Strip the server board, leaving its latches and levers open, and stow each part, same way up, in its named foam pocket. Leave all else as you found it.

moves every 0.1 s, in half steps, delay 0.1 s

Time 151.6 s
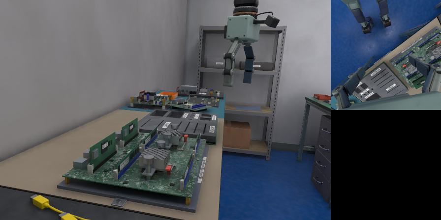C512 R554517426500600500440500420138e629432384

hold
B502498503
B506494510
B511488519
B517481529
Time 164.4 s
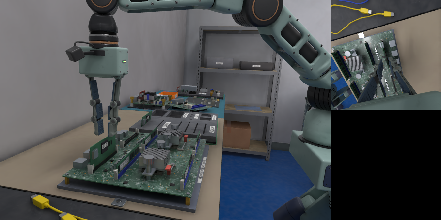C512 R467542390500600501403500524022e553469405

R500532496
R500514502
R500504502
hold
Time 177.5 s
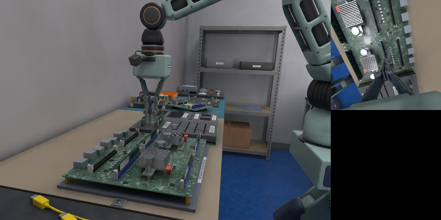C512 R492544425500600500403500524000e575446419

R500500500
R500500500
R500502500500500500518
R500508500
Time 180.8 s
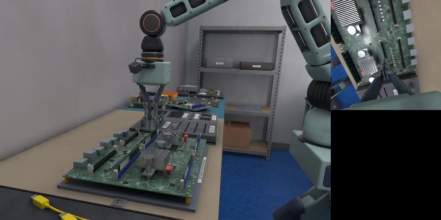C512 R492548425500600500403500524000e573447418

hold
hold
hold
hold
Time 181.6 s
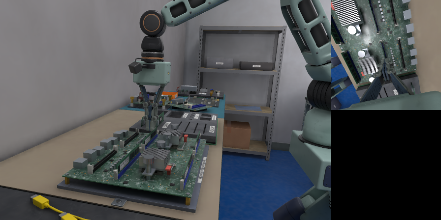C512 R492548425500600500403500524000e573447418

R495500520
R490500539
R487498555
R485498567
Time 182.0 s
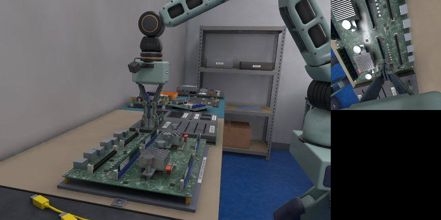C512 R490548431500600500403500524000e572448420

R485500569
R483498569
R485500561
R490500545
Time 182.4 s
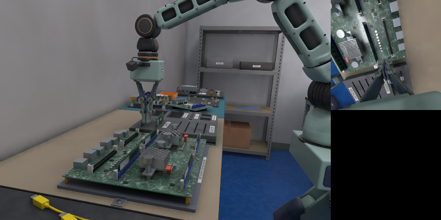C512 R486548447500600499403500524000e567451427

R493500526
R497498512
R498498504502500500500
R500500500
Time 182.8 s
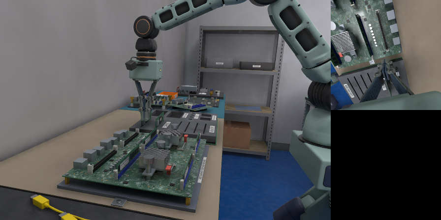C512 R486548451500600500403500524000e566452428

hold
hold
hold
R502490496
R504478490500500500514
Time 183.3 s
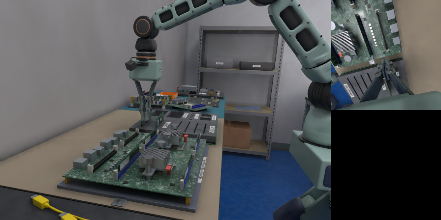C512 R486548451500600500403500524000e566452428

R508472468
R513476441
R518486419
R522498409
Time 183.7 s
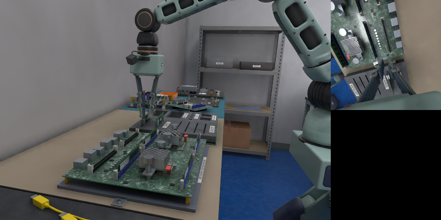C512 R488542441500600500403500524014e571448423

R518516419
R515530437
R508544464
R503552486
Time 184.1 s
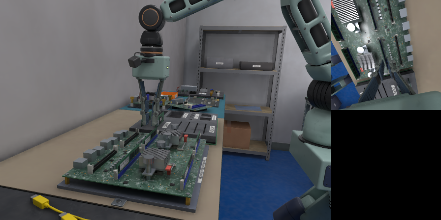C512 R491546427500600501403500524014e574447419

R500544498
R500530500
R500514500
R500504500
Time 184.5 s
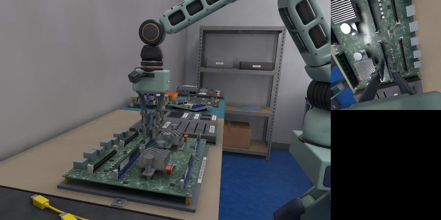C512 R492555425500600500403500524014e571449418

hold
hold
R500500500500500500486
hold
hold
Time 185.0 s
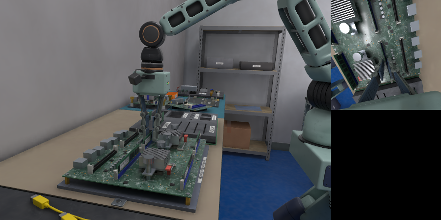C512 R492555425500600500403500524006e571449418

hold
hold
hold
hold
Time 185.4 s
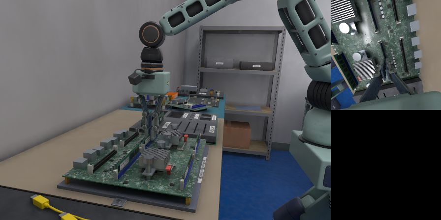C512 R492555425500600500403500524002e571449418

hold
R500494500
R500488500
R500480500
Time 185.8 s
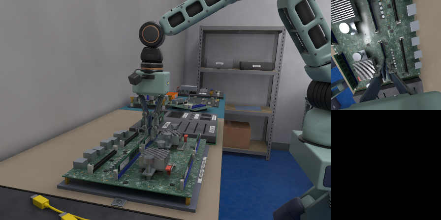C512 R492555425501600500403500524002e571449418

R500472500
R500482500
R500490500
R500492500
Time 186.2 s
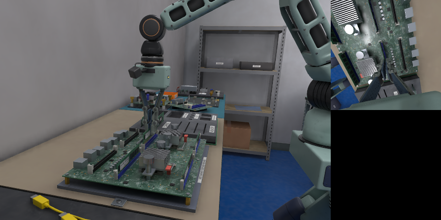C512 R492551425500600500403500524002e572448418

hold
hold
hold
R500490500
R502474502
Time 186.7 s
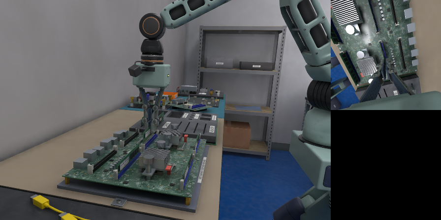C512 R492550425500600500403500524002e573448418

R509460516
R518454535500498500500
R531460563
R542472586
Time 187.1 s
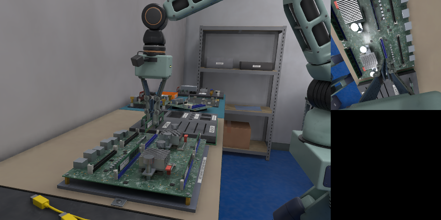C512 R494541430500600500403500523002e578444421

R547488598
R549496600500498498500
R551502600
R551504600
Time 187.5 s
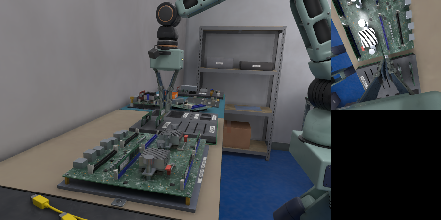C512 R503539448500600500403500522002e583441426

R546514594
R542528586
R529546559
R513558529500498500500
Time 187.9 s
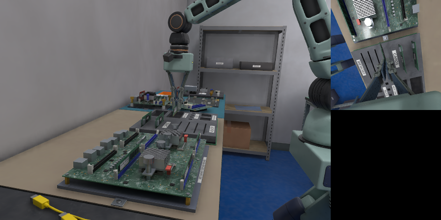C512 R514542469500600500402500522002e586440432

R504552510
R502536502
R500516500
R500504500
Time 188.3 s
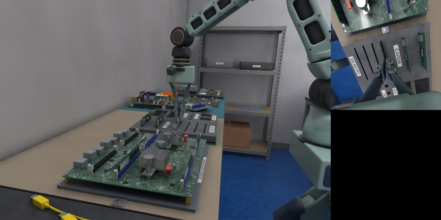C512 R516553473500600499402501521002e582442434

R500500500
hold
hold
R500508500
R500516498
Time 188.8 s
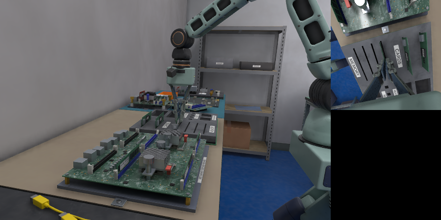C512 R516554473500600500402500521002e582442434

R500520498
R500516500
R500510500
R500504500
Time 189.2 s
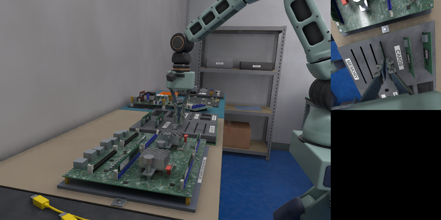C512 R516557473500600500402500521002e580443435

hold
hold
R500500500502500500510
R500500500502500500508
hold
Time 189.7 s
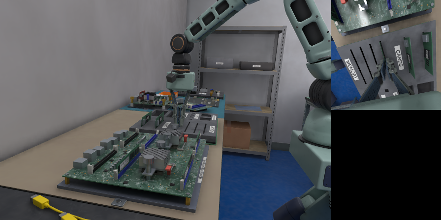C512 R516558473500600500402500521009e580443435

hold
hold
hold
R500490500
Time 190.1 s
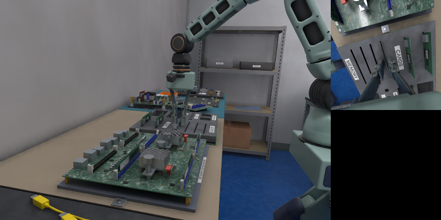C512 R516557473500600500402500521014e580443434

R500474500
R502454496
R503442488
R514448463
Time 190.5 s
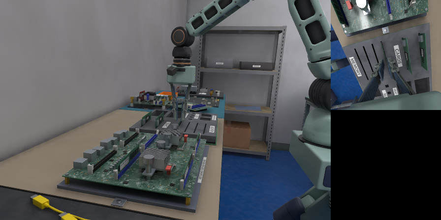C512 R516549472500600500402500521014e585441433

R525460435498502500486
R534476414
R538488406
R539502402500502498500
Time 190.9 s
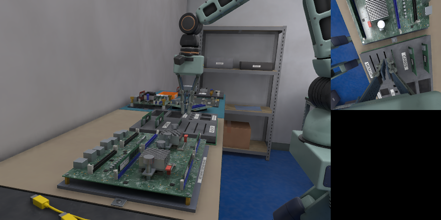C512 R522543457500600500403500522000e594436429

R538512408
R530528424
R522538447
R511536469
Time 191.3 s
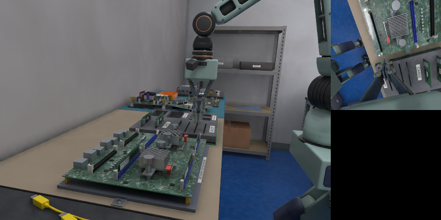C512 R530548438500600501403500523000e604434425

R506528490
R502516498
R500506500
hold
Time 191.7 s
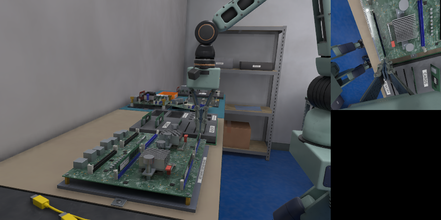C512 R530552436501600500403501523000e602434425

hold
hold
R500506502
R500512502
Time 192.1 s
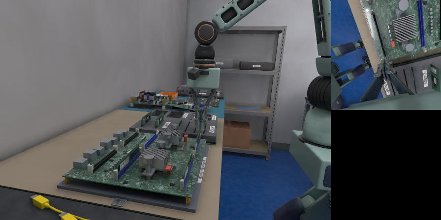C512 R530552437500600500403500523000e602434425

R502514506
R502514510
R503518512
R502518508
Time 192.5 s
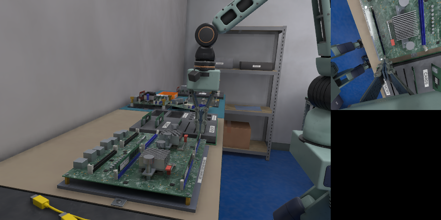C512 R531554438500600500403500523000e601434425

R500514502
hold
hold
hold
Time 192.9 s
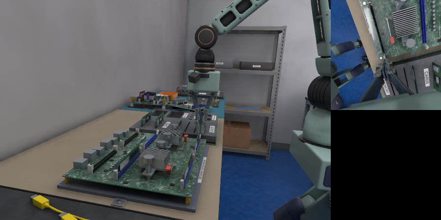C512 R531555440500600500403500523000e601434425

R500500496
R500486496
R498464496
R498448494
